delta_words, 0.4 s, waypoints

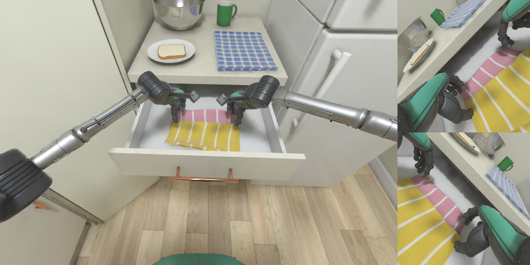R 131 480 464, 0 100 0, -18 0 98, 47, tips 15 16 124, 24 78 126, 7 78 125, -10 40 66, -21 39 60. L -74 475 476, 0 100 1, -24 1 -97, 47, tips 15 -16 125, 21 -78 125, 4 -78 126, -13 -78 122, -27 -81 109. Base. Head 0 44. Camera 497, 0 78 63, 100 0 0

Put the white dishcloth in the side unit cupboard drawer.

R right 10 up 50 near 16 tipaway 0 open 1t500500500i500500500m500500500r500500500l501500500 L left 24 up 52 near 22 close 1t500500500i500500500m500500500r500500500l500500500 B500500500 E500501
